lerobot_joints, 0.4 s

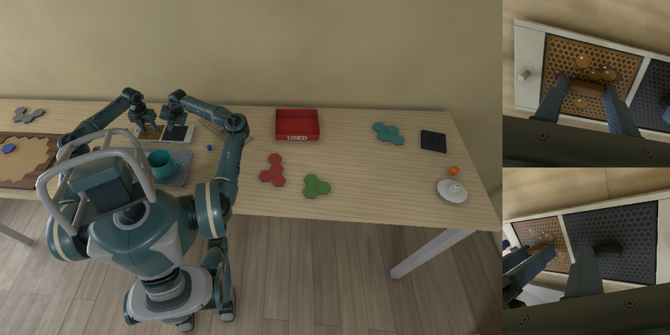R joints 101 23 -98 74 -69 65 -119, 575 -30 49, 15 42 -89, -21 -87 -44, 0. L joints 102 8 -103 50 105 -87 26, 599 72 33, 4 0 -100, -25 -97 -1, 46. Torso joints 266. Base. Camera -363 -315 954, 58 -5 -81, -15 -99 -5
{"right_j1.pos": 101.0, "right_j2.pos": 23.3, "right_j3.pos": -98.2, "right_j4.pos": 73.8, "right_j5.pos": -69.0, "right_j6.pos": 64.6, "right_j7.pos": -118.7, "right_grip.pos": 0, "left_j1.pos": 101.7, "left_j2.pos": 8.2, "left_j3.pos": -102.8, "left_j4.pos": 50.4, "left_j5.pos": 104.8, "left_j6.pos": -87.5, "left_j7.pos": 26.3, "left_grip.pos": 42, "t1.pos": 265.9, "forward.pos": 0.0, "left.pos": 0.0, "turn_left.pos": 0.0}

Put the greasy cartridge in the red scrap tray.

{"right_j1.pos": 99.8, "right_j2.pos": 22.7, "right_j3.pos": -99.2, "right_j4.pos": 73.4, "right_j5.pos": -69.5, "right_j6.pos": 64.4, "right_j7.pos": -118.7, "right_grip.pos": 0, "left_j1.pos": 102.0, "left_j2.pos": 7.7, "left_j3.pos": -102.2, "left_j4.pos": 49.1, "left_j5.pos": 104.9, "left_j6.pos": -88.2, "left_j7.pos": 25.7, "left_grip.pos": 26, "t1.pos": 264.7, "forward.pos": 0.0, "left.pos": 0.0, "turn_left.pos": 0.0}
